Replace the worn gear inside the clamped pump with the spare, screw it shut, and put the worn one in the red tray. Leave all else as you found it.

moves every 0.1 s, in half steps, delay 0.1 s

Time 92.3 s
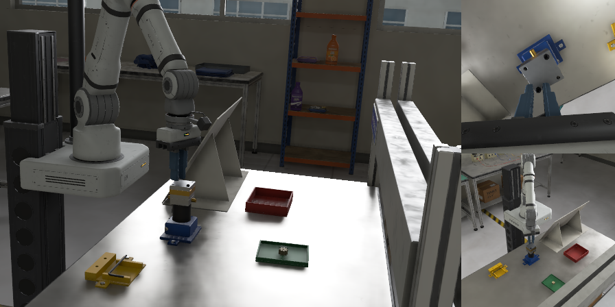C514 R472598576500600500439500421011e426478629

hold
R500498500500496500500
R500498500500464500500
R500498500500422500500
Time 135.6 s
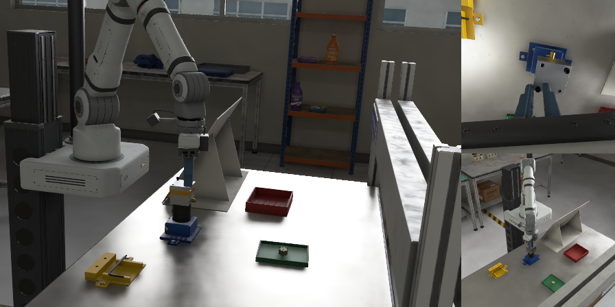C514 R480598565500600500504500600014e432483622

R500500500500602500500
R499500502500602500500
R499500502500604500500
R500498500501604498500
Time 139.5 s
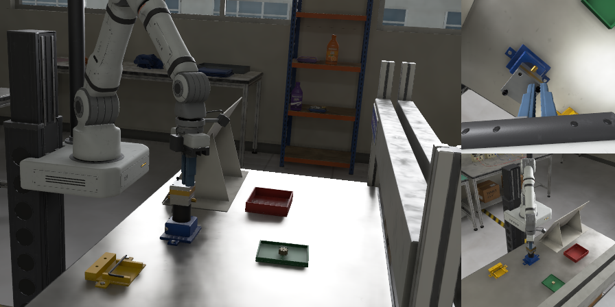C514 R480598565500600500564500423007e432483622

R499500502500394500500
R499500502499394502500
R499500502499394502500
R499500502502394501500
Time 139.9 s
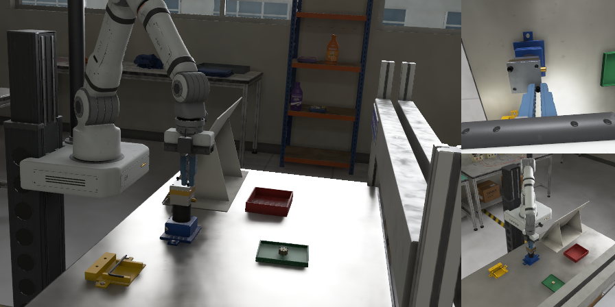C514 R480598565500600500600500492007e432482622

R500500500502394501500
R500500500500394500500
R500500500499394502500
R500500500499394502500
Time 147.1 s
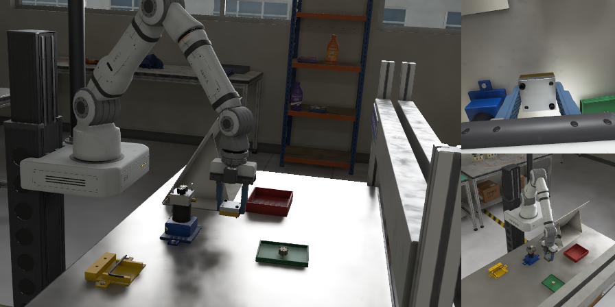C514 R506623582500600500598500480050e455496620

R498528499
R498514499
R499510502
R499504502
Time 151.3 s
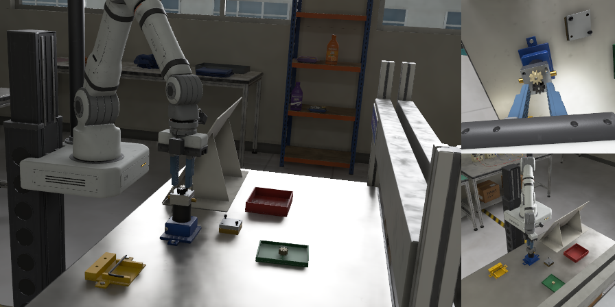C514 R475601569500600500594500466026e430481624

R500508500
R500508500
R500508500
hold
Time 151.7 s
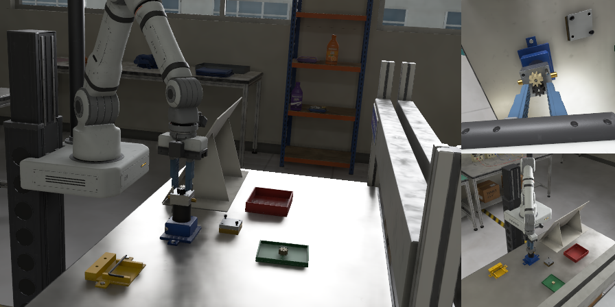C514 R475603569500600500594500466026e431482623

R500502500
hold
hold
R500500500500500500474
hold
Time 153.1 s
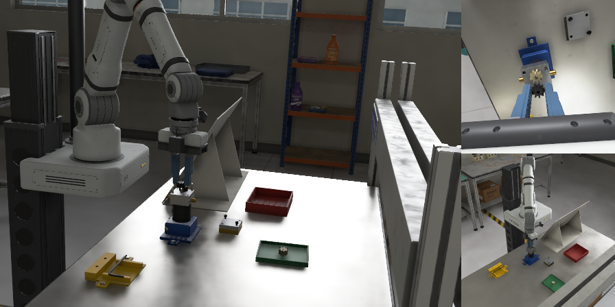C514 R475598569500600500594500466020e429480625

R541486477
R560512467
R572536461
R575548460
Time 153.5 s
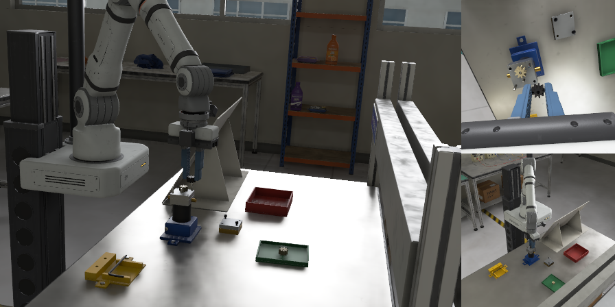C514 R484595564500600500594500466020e433483622

R571556462
R564564465
R554576469
R545584475
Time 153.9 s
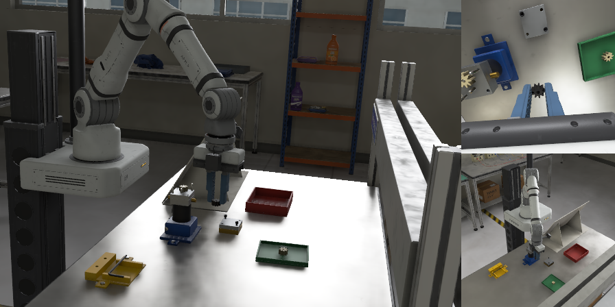C514 R499608556500600501594501466020e446495612

R530584485
R516578492
R505556496
R501532498
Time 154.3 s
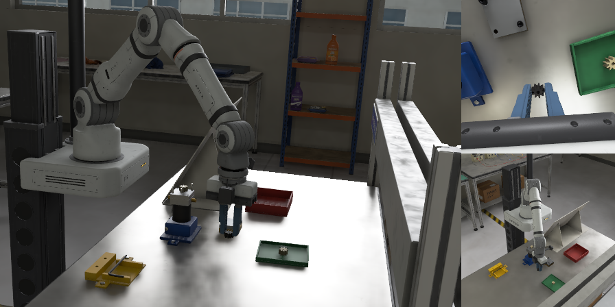C514 R506626553500600500594500466020e455507604

R500516500
R500514500
hold
hold
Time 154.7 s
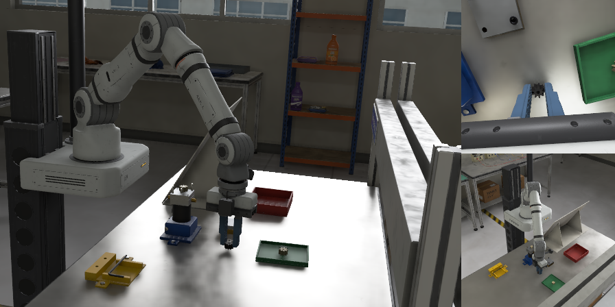C514 R506631553500600500594500466020e457510603

hold
hold
R500500500500500500516
hold
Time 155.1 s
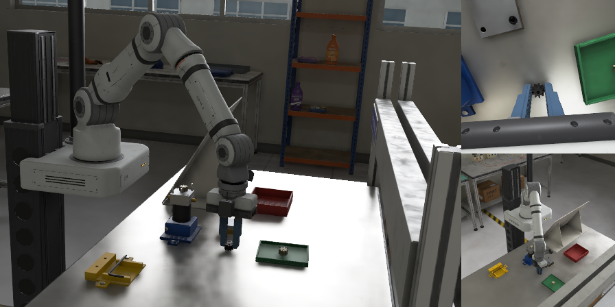C514 R506631553500600500594500466020e457511602

hold
hold
hold
R499490502
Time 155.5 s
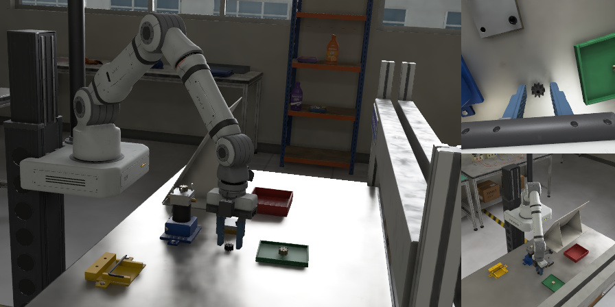C514 R506631553500600500594500466036e457511602

R500476500
R517462497500496500500
R539456493500490500500
R569464490500486500500
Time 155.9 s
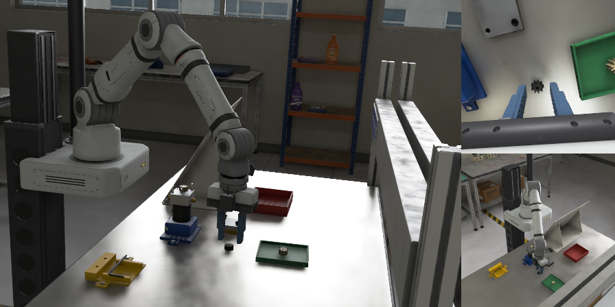C514 R508627552500600500594500467036e456509604

R591476486500482500500
R602490484500478500500
R602496484500478500500
R583508487500482500500
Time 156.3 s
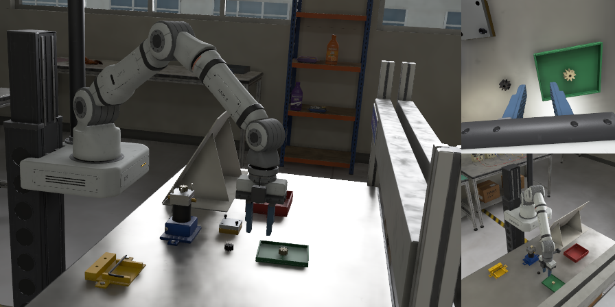C514 R526621550500600500598500480036e464517604

R557520492500486500500
R529516494498492499500
R510506497
hold
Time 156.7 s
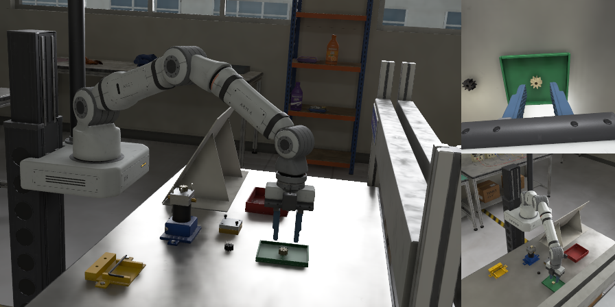C514 R539624548499600500600501490036e472530602

R499500502
hold
R495508504
R491520506
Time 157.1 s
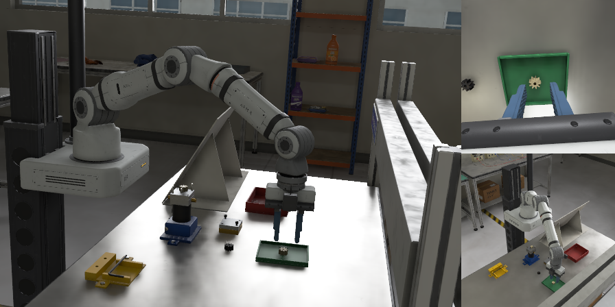C514 R539624548500600500600500490036e472530602

R492524504
R496520502
R499516502
R500514500
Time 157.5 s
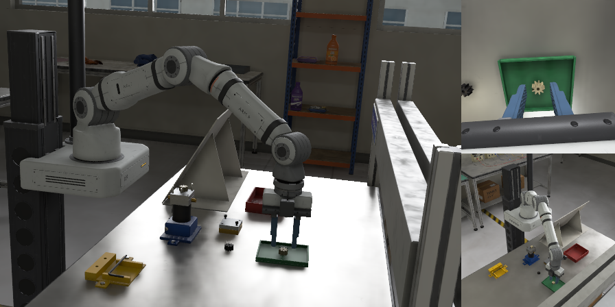C514 R538628549500600500600500490036e472530602

R500508500
hold
hold
R500500500500500500464
hold
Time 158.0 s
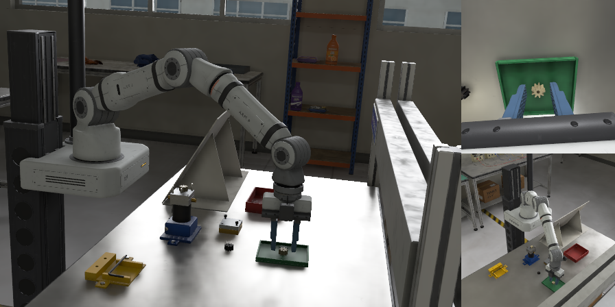C514 R538630549500600500600500490036e472531602

hold
hold
hold
hold
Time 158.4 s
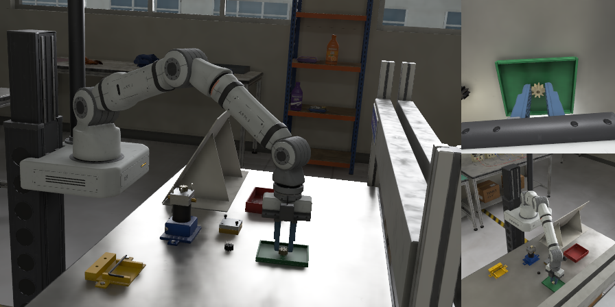C514 R538630549500600500600500490020e472532602

R499494502
R499482502
R493464503
R481446506500502500500
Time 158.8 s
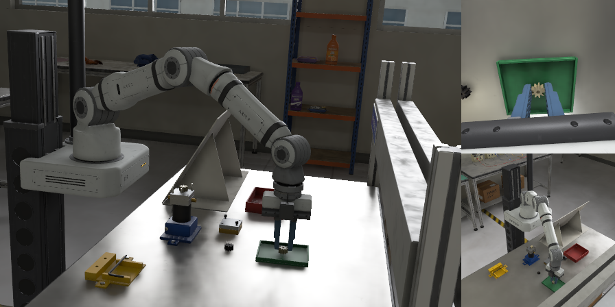C514 R538629549500600500600500490020e472530602

R463434511500506500500
R443434518500508500500
R428442525502508501500
R420450526502510501500
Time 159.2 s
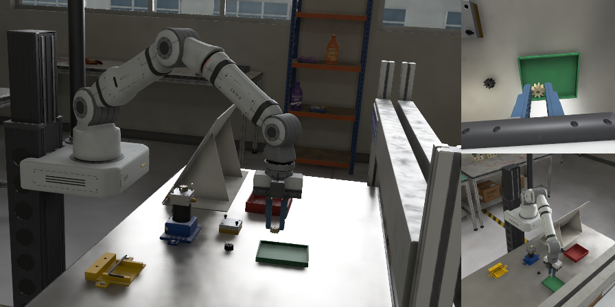C514 R530616551500600499599499487020e465517606

R417456527502510501500
R416458529502510501500
R413460529500510500500
R413462529500508500500
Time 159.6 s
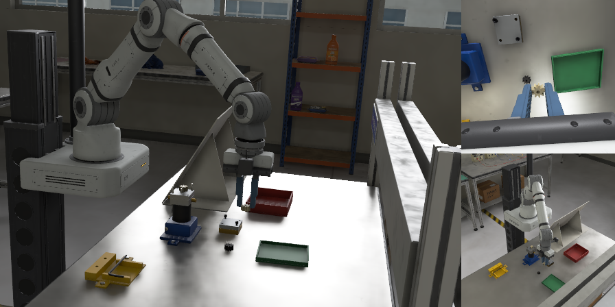C514 R513606557500600500598500480020e453500612

R413464529500508503500
R413464529500510503500
R413466529502510501500
R413472529502510501500
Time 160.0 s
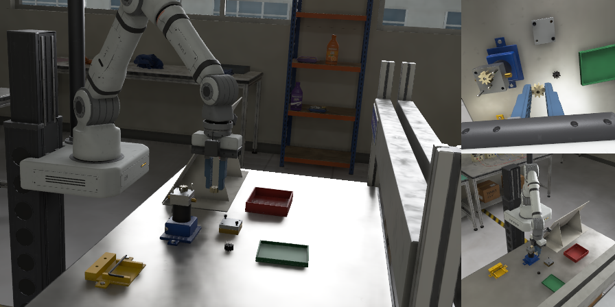C514 R494598563500600500596500473020e439487619

R423486526502508501500
R444506519500506500500
R466522510499504502500
R485526504
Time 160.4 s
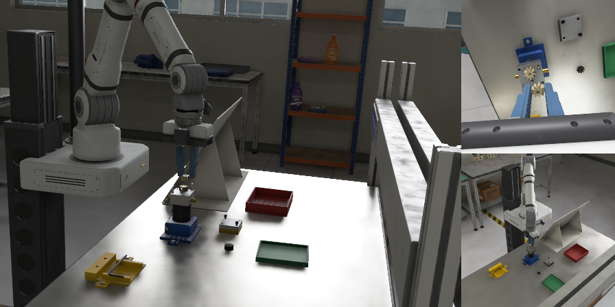C514 R477595568501600500594499467020e429480626

R497520500
R501508498
R500502500
hold
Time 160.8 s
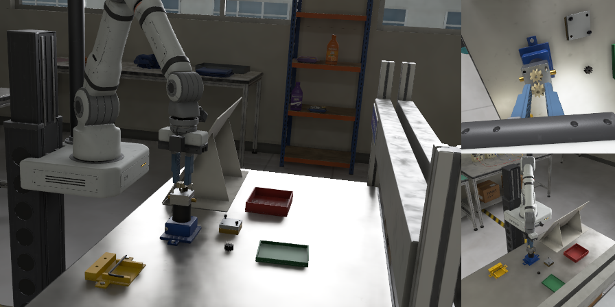C514 R475599569500600500594500467020e429481625

hold
R500500500500502500500
R502502501
R502504501501504498500
R500508500
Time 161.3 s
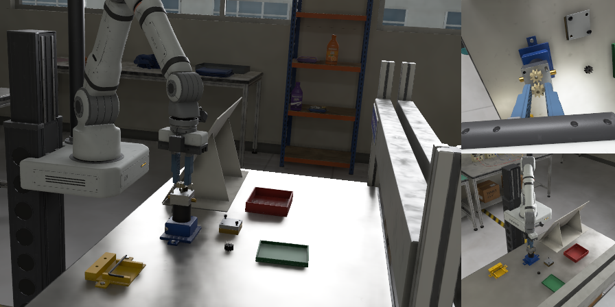C514 R475599569500600500594500466020e430481625

R500508500500500500500
R500508500
R500510500
R500510500
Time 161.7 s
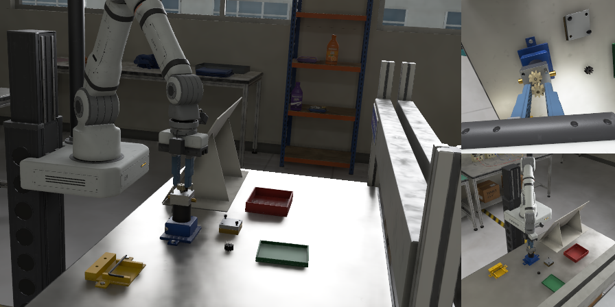C514 R476601569500600500594500465020e430481624

R500510500
R499508502
R499506502
hold
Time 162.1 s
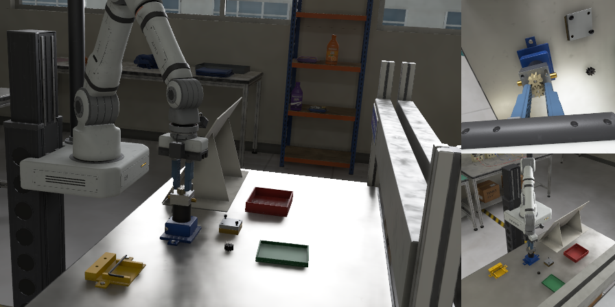C514 R476603569500600500594500465020e431482623

hold
R500500500
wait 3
R500500500500500500540
R500502500500500500540
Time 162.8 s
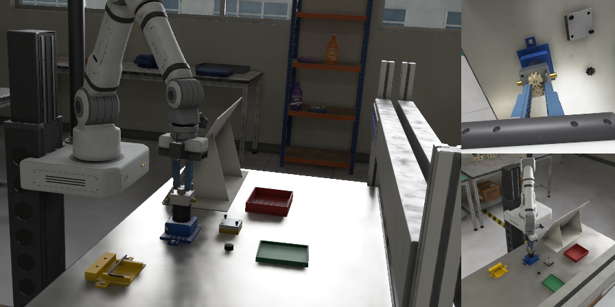C514 R476603569500600500594500465020e431482623

R500504500500500500540
R500502500500500500536
hold
hold
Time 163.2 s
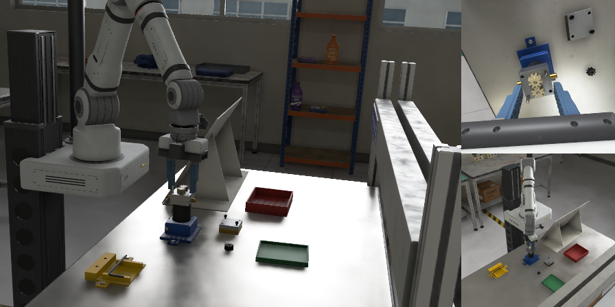C514 R476603569500600500594500465052e431482623

hold
hold
hold
hold
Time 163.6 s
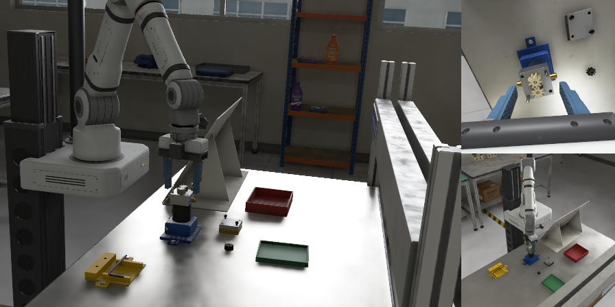C514 R476603569500600500594500465066e431482623

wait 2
R498496499
R497482500
R502468501
R513456506500498500500
R528454512500496500500
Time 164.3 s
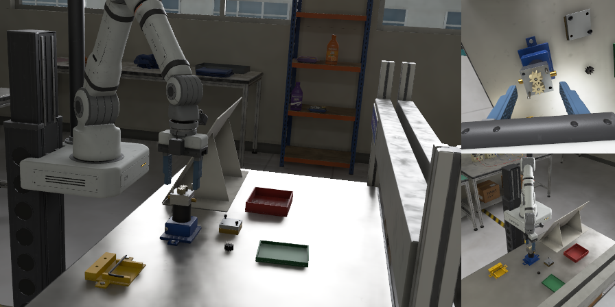C514 R476600569500600500594500465066e430481624

R554472521500494500500
R575496529502492501500
R587520533502492501500
R584536533500492500500
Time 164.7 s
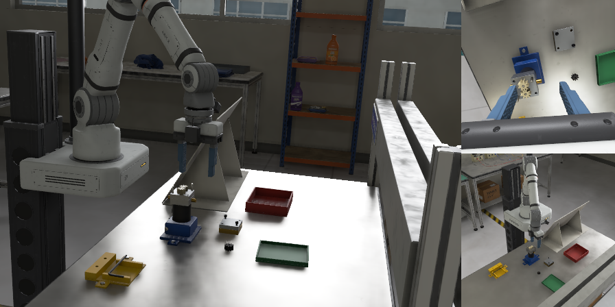C514 R486594573500600500595500469066e433481627

R574556531500492497500
R561572524501492498500
R544586517500492500500
R527588510498492499500
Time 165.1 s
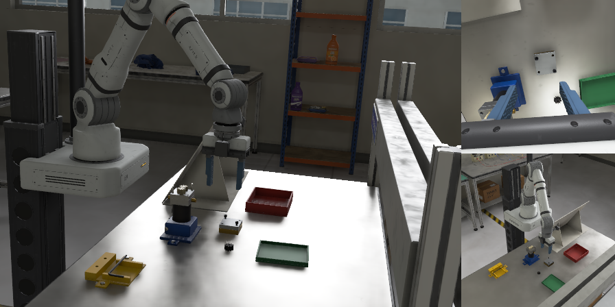C514 R503605580500600500597501475066e445488625

R513574506500494497500
R503554502501496498500
R500528500
R500508500
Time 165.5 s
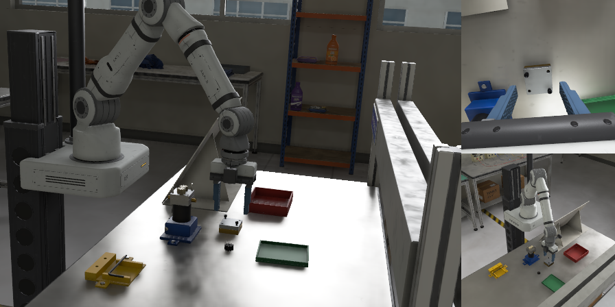C514 R506622582500600500598500479066e454495620

R500500500
hold
R500502500
R499514502
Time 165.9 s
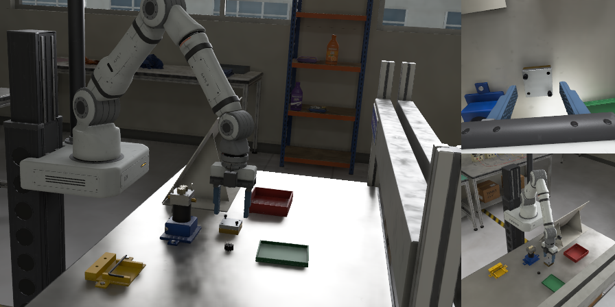C514 R507623582500600500598500479066e455496620

R499526502
R500532500
R500532500
R500528500
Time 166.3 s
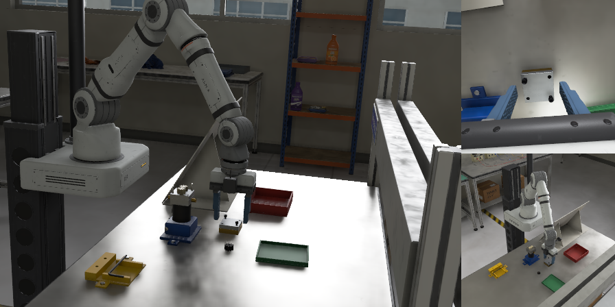C514 R506628582500600500598500479066e457498618

R500520500
R500510500
hold
hold
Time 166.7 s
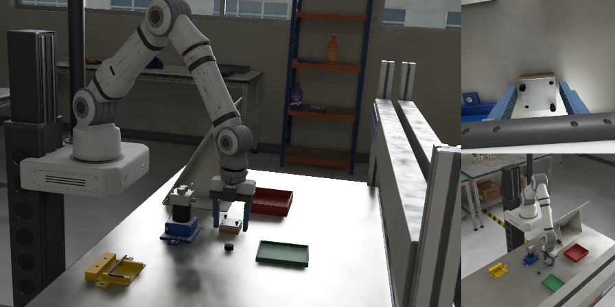C514 R506632582500600500598500479066e459501617

R500500500500500500460
R500500500500500500460
R500500500500500500460
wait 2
R500498500500500500460
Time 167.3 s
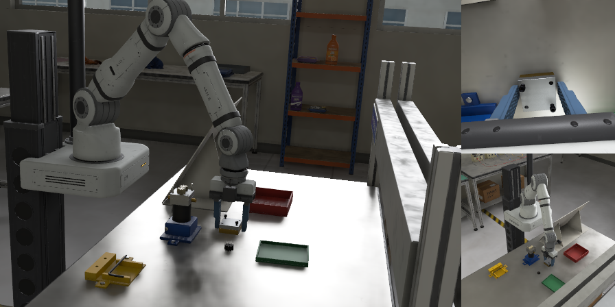C514 R507632582500600500598500479055e459501617

R500498500500500500460
R500498500500500500490
R500496500500500500490
R500486500500500500490
R497468500
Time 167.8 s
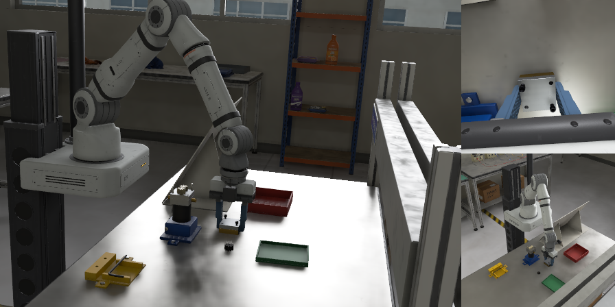C514 R507632582500600500598500479050e459501617

R496438499
R494412498
R486396495
R474394491
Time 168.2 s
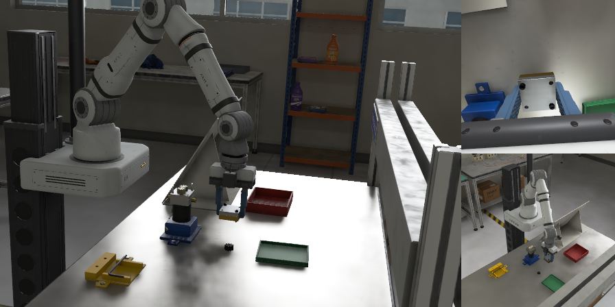C514 R506620582500600500598500479050e453494621

R460400487
R447408482
R430424477
R418442471
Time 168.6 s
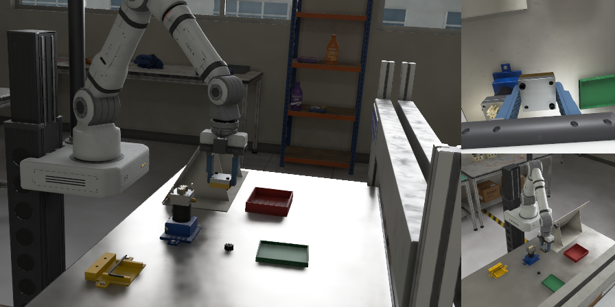C514 R498599579500600500598500479050e440484627

R412464469
R418486471
R442518478
R468540487
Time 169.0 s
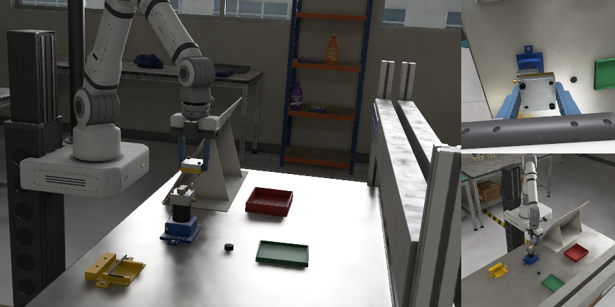C514 R480591572501600501598500479050e428479629

R487536494
R496518499
R499506502
hold
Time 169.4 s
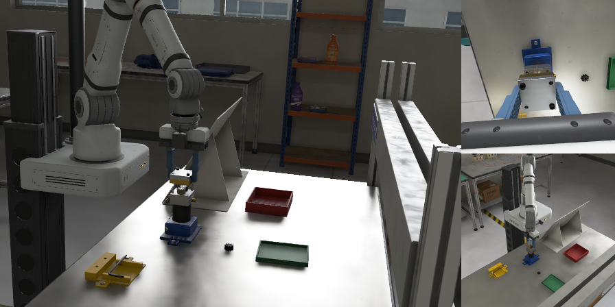C514 R476597571500600501598500479050e429480626

hold
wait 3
R500498500
R500502500
R500504500
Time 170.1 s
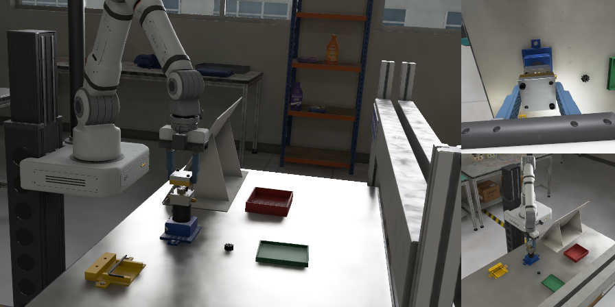C514 R476598571500600500598500479050e429480626

R500506500
R500508500
R499508502
R499508502
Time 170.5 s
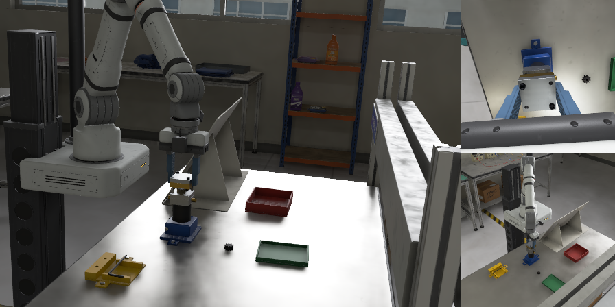C514 R476600570500600500598500479050e430481625

R500508500
R500508500
R500508500
R500506500
